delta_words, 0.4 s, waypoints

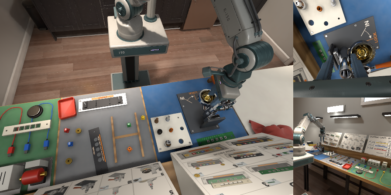R 296 481 283, 0 100 0, 5 0 100, 37. Base. Camera 707, 5 87 50, 100 -6 0

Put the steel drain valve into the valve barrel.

R left 68 down 11 near 4 ccw 32 close 7
